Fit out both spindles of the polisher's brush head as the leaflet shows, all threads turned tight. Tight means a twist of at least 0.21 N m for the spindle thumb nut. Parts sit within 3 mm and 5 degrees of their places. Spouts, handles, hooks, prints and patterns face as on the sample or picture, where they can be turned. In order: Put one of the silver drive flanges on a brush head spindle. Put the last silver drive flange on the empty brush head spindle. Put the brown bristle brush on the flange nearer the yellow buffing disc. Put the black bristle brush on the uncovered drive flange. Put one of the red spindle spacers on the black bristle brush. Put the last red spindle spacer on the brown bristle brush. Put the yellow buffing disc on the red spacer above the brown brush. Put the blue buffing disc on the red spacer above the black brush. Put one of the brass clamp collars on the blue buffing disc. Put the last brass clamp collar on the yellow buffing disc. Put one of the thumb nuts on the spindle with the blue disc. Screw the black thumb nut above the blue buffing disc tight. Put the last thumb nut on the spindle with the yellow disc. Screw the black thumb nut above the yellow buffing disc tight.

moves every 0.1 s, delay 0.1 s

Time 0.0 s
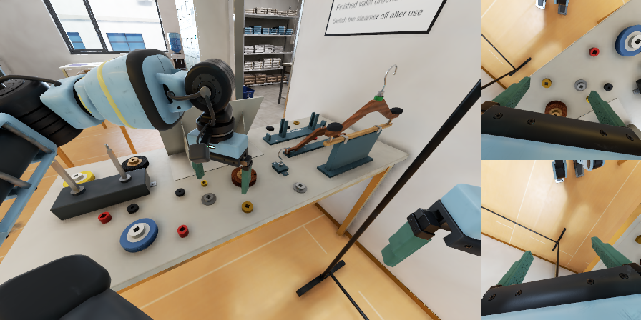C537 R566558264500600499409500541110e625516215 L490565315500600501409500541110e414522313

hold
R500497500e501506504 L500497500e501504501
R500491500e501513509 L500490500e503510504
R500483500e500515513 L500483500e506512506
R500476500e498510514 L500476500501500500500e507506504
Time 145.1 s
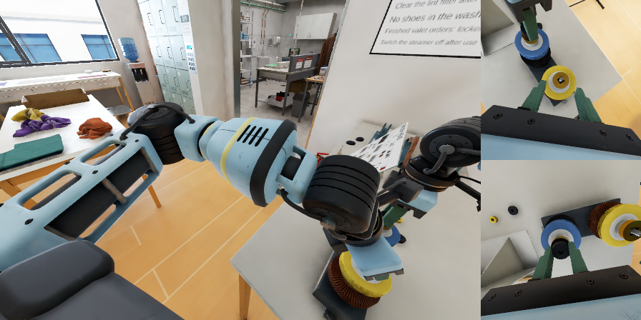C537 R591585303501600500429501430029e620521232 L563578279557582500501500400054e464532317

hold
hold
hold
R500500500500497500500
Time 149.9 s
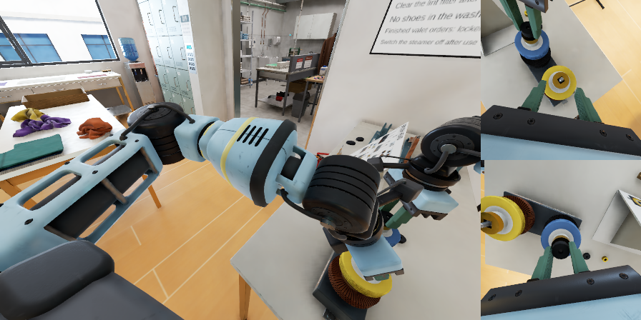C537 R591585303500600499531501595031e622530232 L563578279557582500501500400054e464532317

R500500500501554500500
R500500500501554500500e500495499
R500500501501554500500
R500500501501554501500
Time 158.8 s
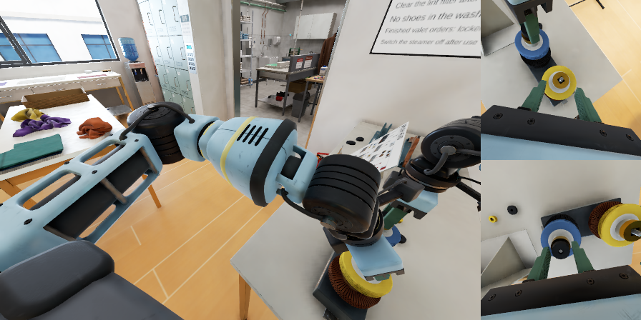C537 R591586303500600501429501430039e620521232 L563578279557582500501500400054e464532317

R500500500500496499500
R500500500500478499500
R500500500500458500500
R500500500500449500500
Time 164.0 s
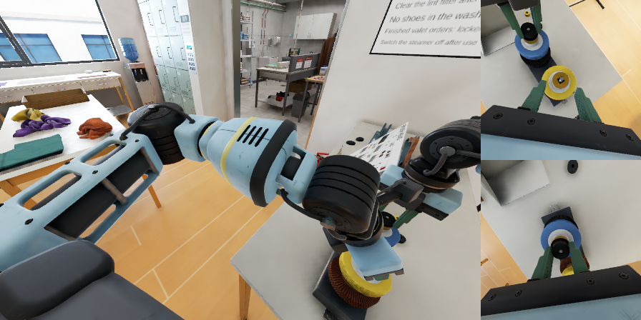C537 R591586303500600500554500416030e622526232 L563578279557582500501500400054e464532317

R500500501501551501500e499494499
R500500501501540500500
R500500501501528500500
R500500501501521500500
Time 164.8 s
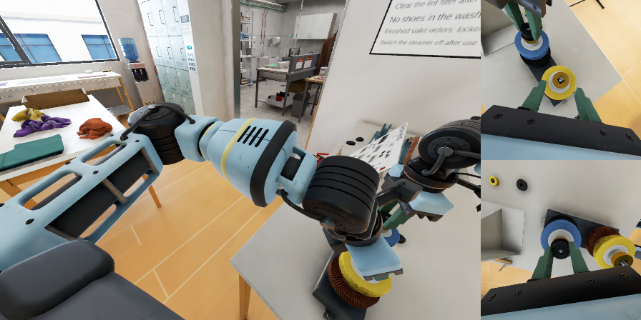C537 R591586303501600500472500404030e621524232 L563579279557582500501500400054e464533317

hold
R500500501501501500517 L490499509
R501498500501501500519 L478497518
R502486499501500500500 L468496526
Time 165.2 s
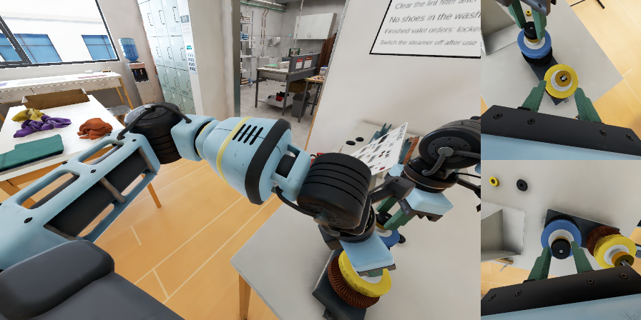C537 R591586303501600501471501404046e621524232 L560578282557582501501500400054e462533318

R506474498500497500500 L464496529
R520476494500491501500 L463496531
R533488490500485502500 L463496531e452502503
R540496488500481502500e513503478 L464496531e452500500
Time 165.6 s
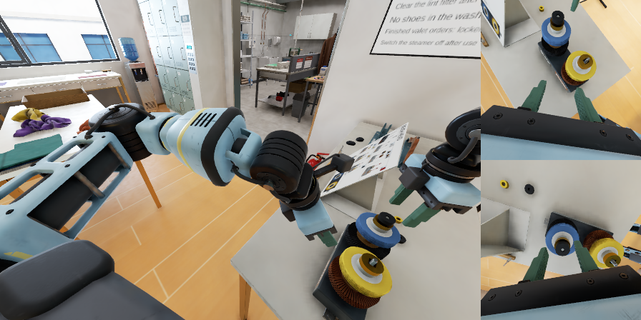C537 R597578301500600501479501402049e623522229 L545576294557582501501500400054e444534321

R540499488500481502500 L463496531e453502497
R539499489500481501500 L463495531e457502494
R538501489500481501500 L464496530
R536500490500481501500 L469497526
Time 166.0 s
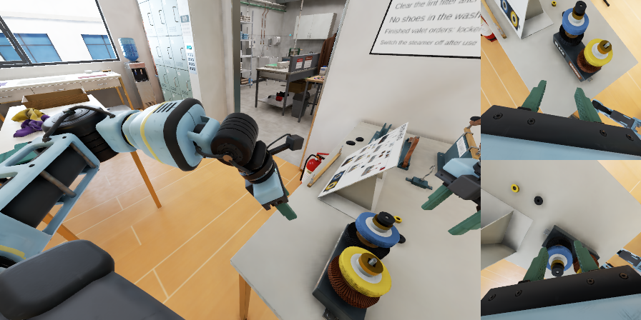C537 R614578296496600501508501400049e628524220 L529575308557582501501500400054e424535321

R534501490499481501500 L476499519
R529500492499481501500 L487498511
R526501494500481500500
R523501495500481500500
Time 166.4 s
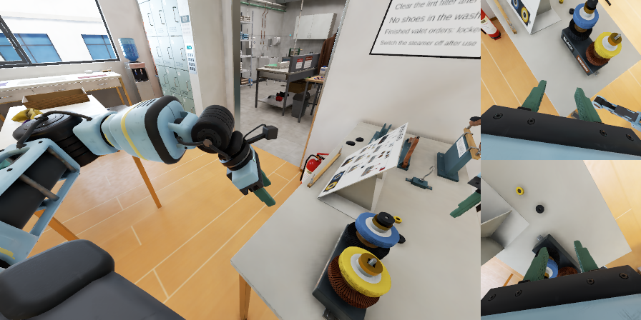C537 R627578293494600499535501406049e630526216 L520574315557582501501500400054e412537318

R520501496500481500500
R516502498500481499500
R513502499500481499500
R510502501500481499500 L500500500499500500500
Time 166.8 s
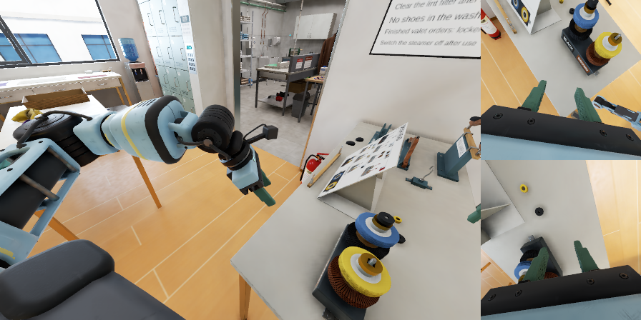C537 R635578291495600498557501418049e630528215 L520574315557582501501500400054e412537318

R508503501500481499500
R507503502501481499500
R506503503501481499500
R505503503501481499500
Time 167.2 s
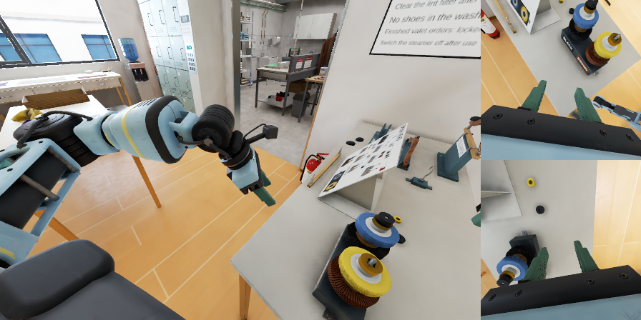C537 R639580292497600497580501440049e630529217 L521574315557582500501499400054e413537318

R505503502501481500500
R505503502501481500500
R505503503501481499500
R505503503501481499500
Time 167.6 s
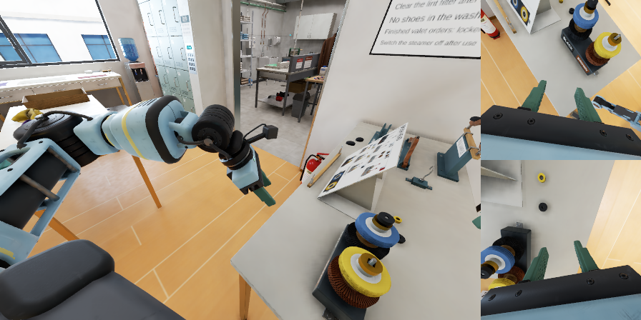C537 R641581293498600498594501466049e630530218 L521574315557582500501499400054e413537318

R505503503501481500500
R505503502501481500500
R505503502501481500500
R505502502501481500500
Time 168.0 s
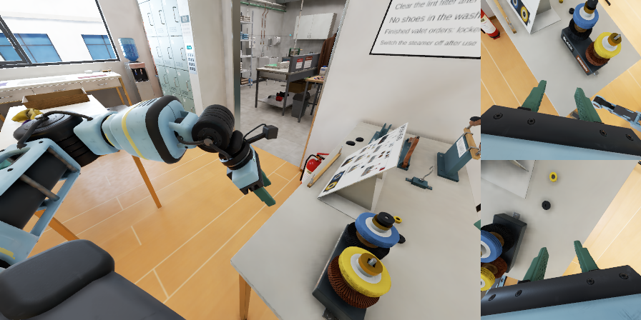C537 R643582294499600499600501494049e630531219 L521574315557582500501499400054e413537318

R505502503501481500500
R505504503501481499500
R504505503501482500500
R502506504501482500500e499499504
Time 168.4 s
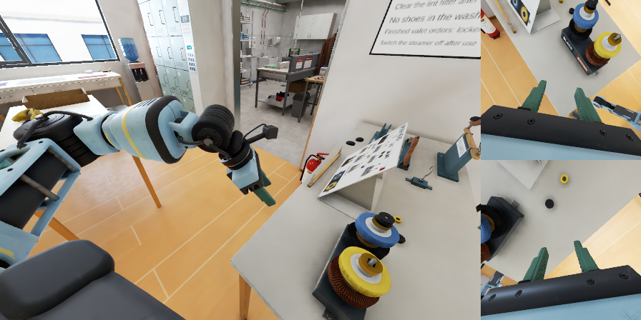C537 R646584295499600500598501522049e630532219 L521574315557582500501499400054e413537318

R502507505501481500500
R501508505500481500500
R499509507500481500500
R498513507500481500500
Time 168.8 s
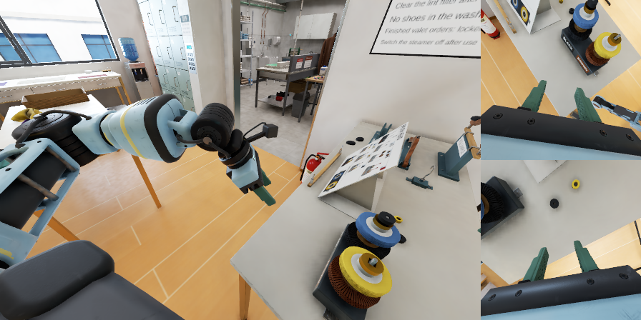C537 R646586297498600500588501548049e629532221 L520573315557582500501500400054e412537318

R498515507500481500500
R497515508500481500500
R495517509500481500500
R494518510501481500500
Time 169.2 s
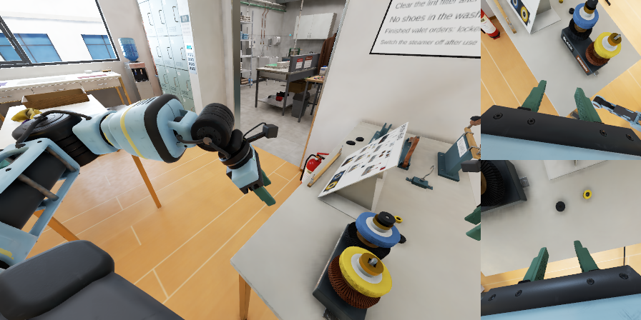C537 R645592300498600500570502571049e627535225 L520573315557582500501500400054e412537318

R493520511500481500500
R494520511500482499500
R493521511500481499500
R493521511500481499500
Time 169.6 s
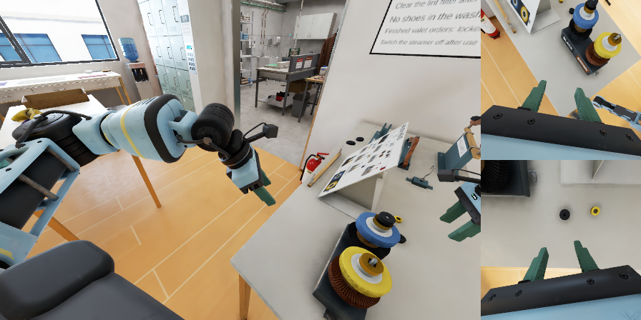C537 R642601305499600500548501588049e625539229 L520573315557582500501499400054e412537318

R492521511500481500500
R492521511500481500500
R492521511500481499500
R493521511500482499500
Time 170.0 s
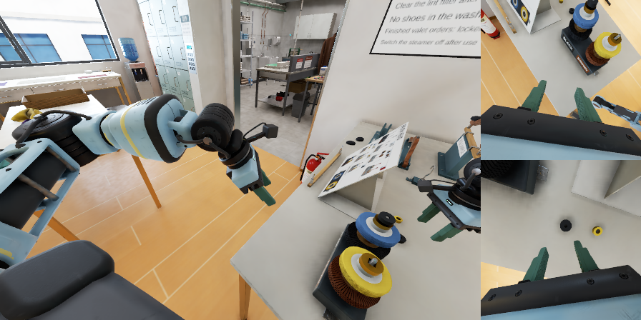C537 R639609309499600499524501597049e622544235 L520573315557582500501499400054e412537318

R493520511500482499500
R494517509500485500500
R496513507500489500500
R498508504500493500500
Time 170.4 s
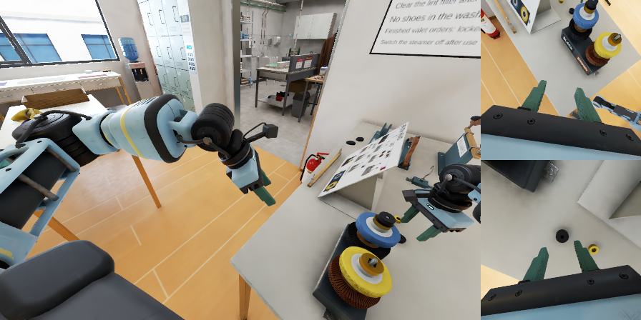C537 R636618313500600499496501600049e618549240 L520573315557582500501499400054e413537318

R499503502
R499500501500499500500
hold
hold
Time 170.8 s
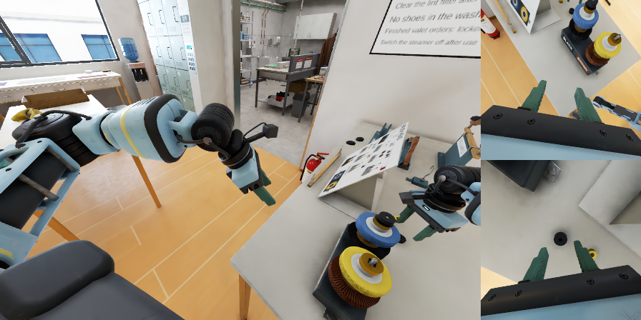C537 R635620314500600499491501600049e616550242 L520573315557582500501500400054e412537318

hold
R501511499501499499500
R501522499
R500525499501499500500
R500520500501499500500
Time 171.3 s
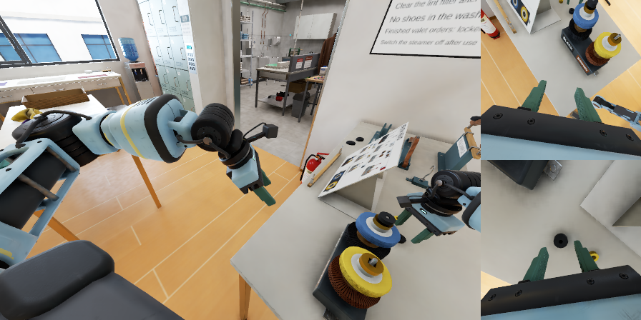C537 R635624314501600499490501600049e616552242 L520573315557582500501499400054e413537318

R501517499
R500514500
R500509500
hold
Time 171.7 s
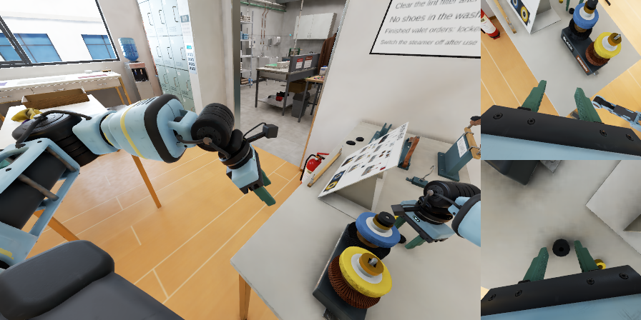C537 R635632314501600500490500599049e615556242 L520573315557582500501499400054e412537318

hold
R500499500500500500469
hold
hold
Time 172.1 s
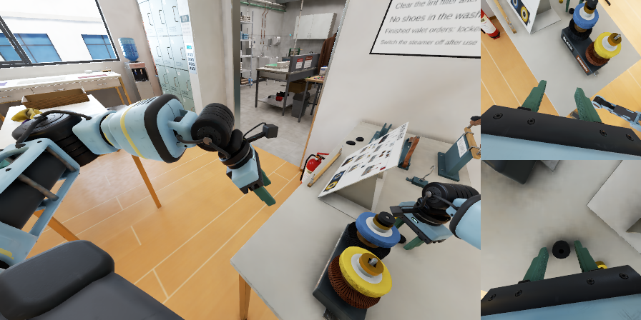C537 R635633314501600500490500599045e614557242 L520573315557582500501499400054e412537318

hold
hold
hold
R499485500500499500500
R497469499
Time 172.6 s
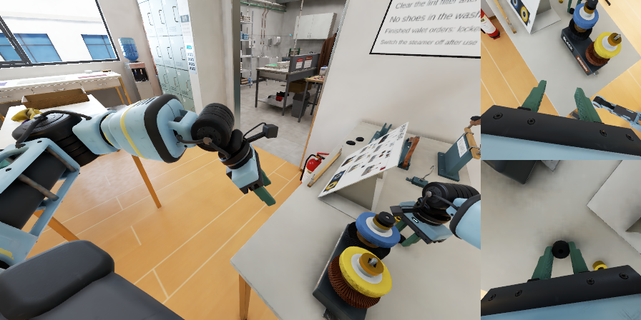C537 R636633314501600500490500599030e614557242 L520573315557582500501499400054e412537318

R493457494500497500500
R488454487500494500500e520470478
R483454481500491500500
R479456477499489499500
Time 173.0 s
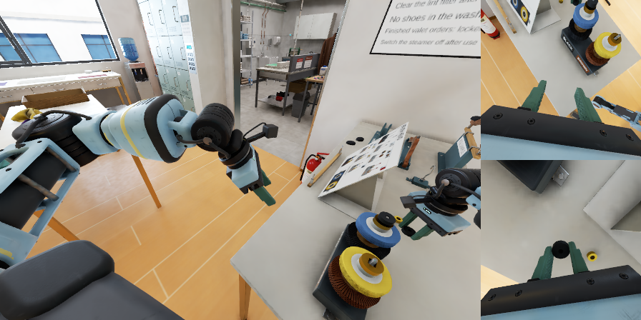C537 R633616312501600501484499599030e621547236 L520573315557582500501499400054e412537318

R478458477500488499500
R477458477500488499500
R475459476500488499500
R473460477500488499500
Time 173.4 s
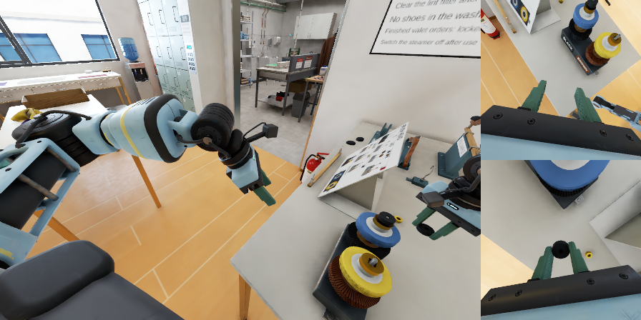C537 R623598302503600502468499595030e628537224 L520573315557582500501499400054e412537318

R469464477499486500500
R465467478499484500500e502483489 Le499500500
R460473480499483500500e500483492
R455479483499483500500e498488499
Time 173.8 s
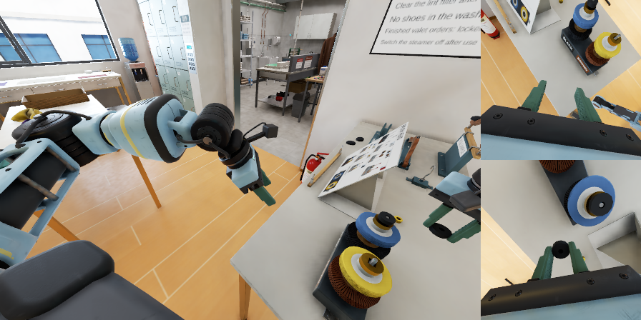C537 R610582292504600503449500586030e630530217 L520573315557582500501499400054e412537318

R451487486499482501500e496493506
R450493488498481502500e494493511
R449498490498482502500
R450503492498483502500
